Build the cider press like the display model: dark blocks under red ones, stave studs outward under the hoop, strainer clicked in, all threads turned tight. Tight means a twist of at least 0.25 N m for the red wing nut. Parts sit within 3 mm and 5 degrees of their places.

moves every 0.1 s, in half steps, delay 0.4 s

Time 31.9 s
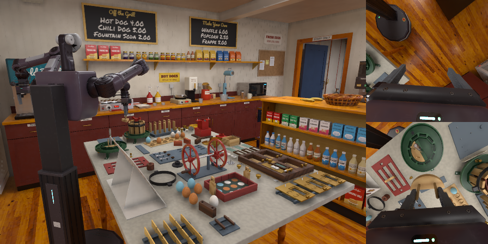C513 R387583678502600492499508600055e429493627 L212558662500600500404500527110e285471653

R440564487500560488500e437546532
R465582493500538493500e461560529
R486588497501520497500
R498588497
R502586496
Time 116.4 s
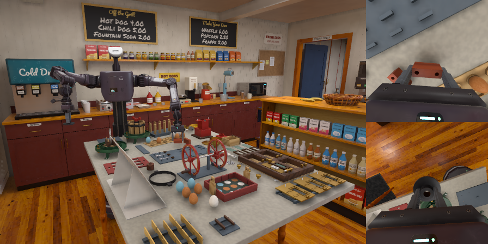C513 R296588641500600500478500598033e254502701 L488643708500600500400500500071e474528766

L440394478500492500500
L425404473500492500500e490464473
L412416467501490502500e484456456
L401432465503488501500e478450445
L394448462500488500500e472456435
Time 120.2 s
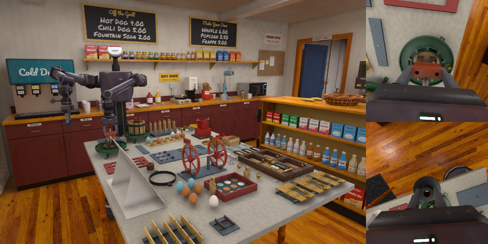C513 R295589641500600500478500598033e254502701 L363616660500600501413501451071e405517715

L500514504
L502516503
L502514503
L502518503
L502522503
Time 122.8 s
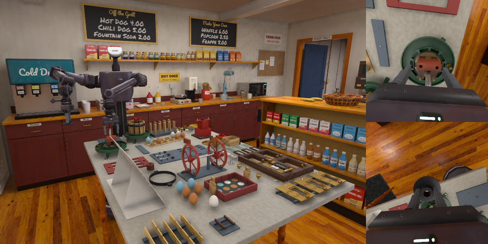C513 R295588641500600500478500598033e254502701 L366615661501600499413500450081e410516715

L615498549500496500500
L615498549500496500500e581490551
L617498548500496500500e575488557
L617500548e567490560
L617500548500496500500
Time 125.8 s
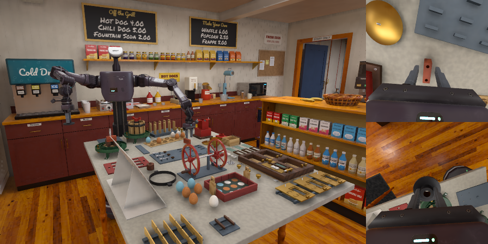C513 R296588641500600500478500598033e254502701 L513642718500600499423500436042e475531769

hold
hold
L496496500
hold
L496496500
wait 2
L498516504502500499500
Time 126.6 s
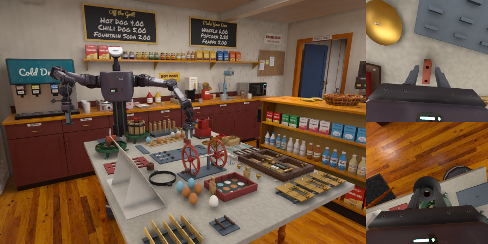C513 R296588641500600500478500598033e254502701 L512643718500600499423499436042e475531769

L496534505
L495538503
L497532502500500500500
L497516502
hold
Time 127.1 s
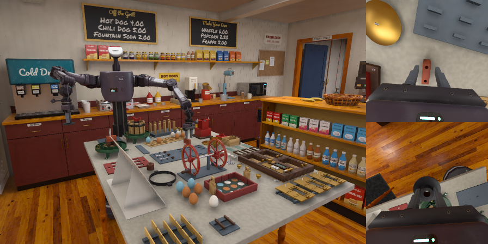C513 R296588641500600500478500598033e254502701 L512644718500600500423500436042e474531768

L499496503
L499498503500500500460
L497498502500500500460
L497498502500500500460
L498498501500500500462
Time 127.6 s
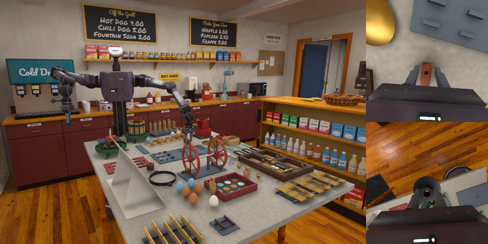C513 R296588641500600500478500598033e254502701 L512651718500600500423500436042e473536765

L497498502
hold
hold
hold
L498474504
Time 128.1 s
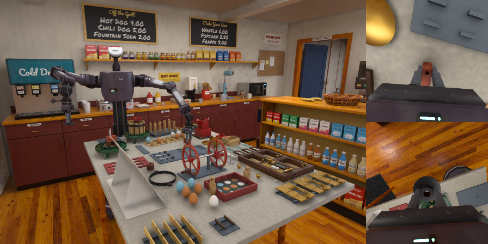C513 R296588641500600500478500598033e254502701 L512651718500600500423500436024e472536765

L497446502
L494416501
L487396501500498500500
L477386498500494500500
L465384493500490500500
L452388490501488502500
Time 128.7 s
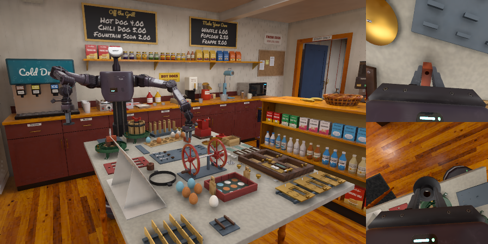C513 R296588641500600500478500598033e254502701 L512646717500600500423500436023e474532768

L439396486501484502500
L423408482503480501500
L410420476502476499500e498474492
L398436471500472500500e496466482
L389452472501470502500e494466471
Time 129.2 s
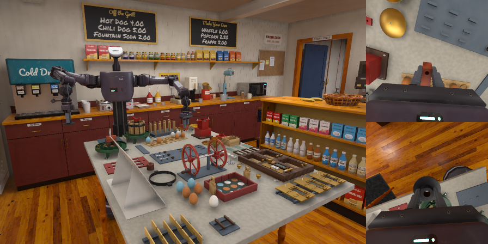C513 R296588642500600500478500598033e254502701 L504616716500600500427500431023e478521781

L384466473501470502500e490462461
L383478471500470500500e488464454
L382488469500468500500e483466442
L382496469499468503500e478470434
L382498469499468503500
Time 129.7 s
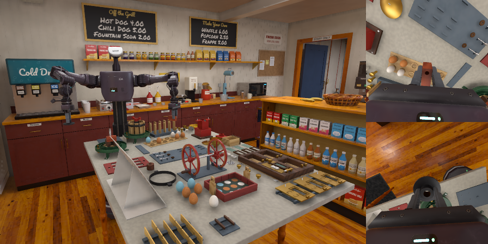C513 R296588641500600500478500598033e254502701 L479596709500600500446500416023e477514781

L381498470500468500500e469480423
L381498470500468500500e458472418
L383498471499468503500e452478419
L383498471498468501500e449490421
L383498471498468501500e440496417
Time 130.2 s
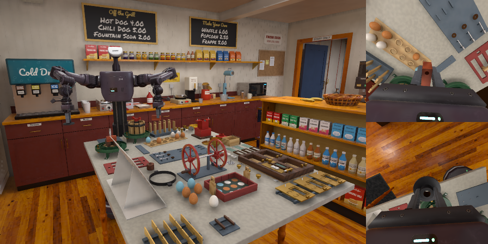C513 R296588641500600500478500598033e254502701 L447593700500600500473500404023e472505766

L383498471501468502500e426484419
L385498470501468502500e419486423
L385498470498468501500e418502428
L383498471498468501500e415508435
L386500472498468501500e403498442
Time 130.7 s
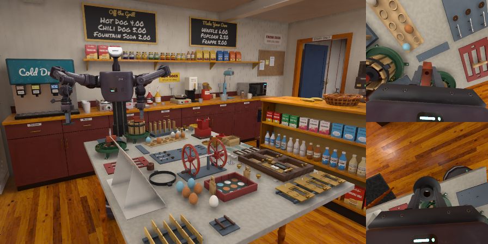C513 R295588641500600500478500598033e254502701 L414593691501600500502500400023e459500745

L389502472498470501500e400500449
L400514475498472501500e409520455
L415534480498476501500e418536462
L442550486498484501500
L470560493498492501500
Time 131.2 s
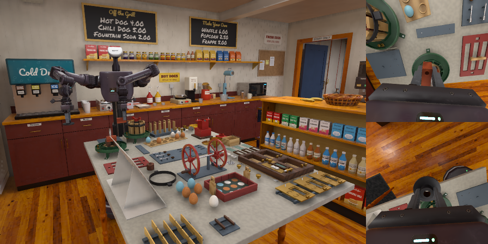C513 R295589641500600500478500598033e254502701 L381593682500600501532501405023e435498726

L490560499498496501500
L499556503
L502548503
L500538504500500500500
L502522503
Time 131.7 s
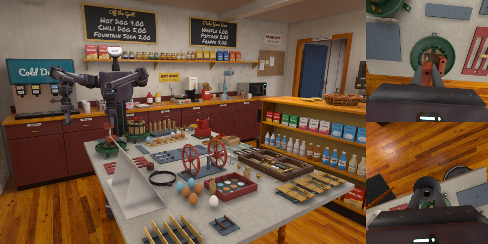C513 R295589641500600500478500598033e254502701 L361604676500600500550500413023e417507717

hold
L502498503
hold
hold
hold
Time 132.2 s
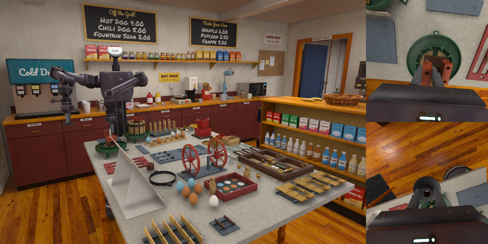C513 R295588641500600500478500598033e254502701 L360616676500600500550500414023e415514716

hold
L503498505
L505498504
L505498504
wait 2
L500506504498500504500
L499514503495500508500
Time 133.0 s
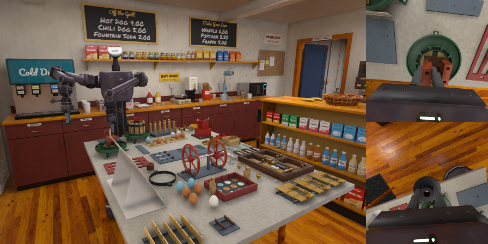C513 R295588641500600500478500598033e254502701 L361616676500600500550500414023e415514716

L501516502
L504514502
L502518503
L500522504
L500520504
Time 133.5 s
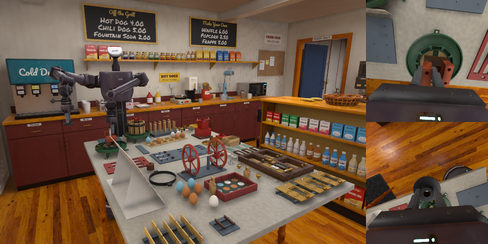C513 R295588641500600500478500598033e254502701 L361619676497600499550500414023e417515716

L502514503
hold
L504502502
hold
L502500503500500500500
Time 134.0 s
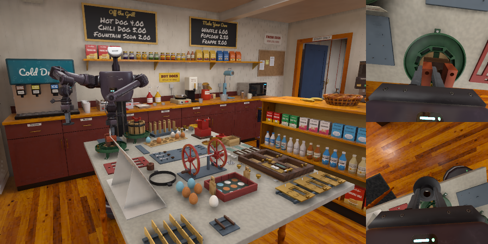C513 R295589641500600500478500598033e254502701 L361624676497600499550500414023e417519716

hold
hold
L502500503500500500510
hold
hold
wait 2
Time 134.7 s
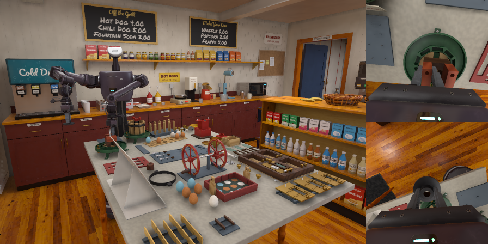C513 R295589641500600500478500598033e254502701 L361624676496600498550500413023e417520716

hold
R506496506 L502494503
R525498513 L503476505
R547502523 L505458509
R574506532500502500500 L514452522
R595510540 L524454539
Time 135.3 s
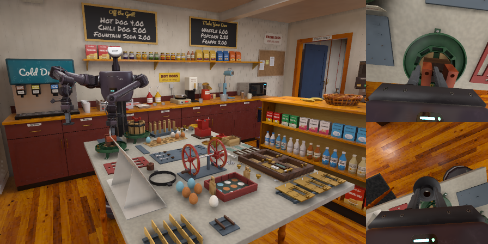C513 R295589641500600500478500598033e254502701 L361625676496600498550500413033e417520716

R608512546500502500500 L541470562502500499500
R612514548e564502470 L553488582501500497500
R614514547500502500500e575494473 L559498595501500497500
R614512547500504500500e584488476 L561500599503500498500
R609514548e583496479 L560500597503500498500
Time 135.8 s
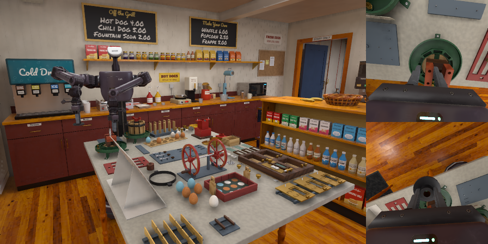C513 R313591648500600500479500598033e260502698 L364614682496600498550500413033e423514718

R607512547499502498500e584508481 L556498595
R596512542e578516485 L549500583501500497500
R579510533500502500500e572514491 L538502566
R549512522e551512495 L524510542
R523514511e528512497 L511518521502500499500
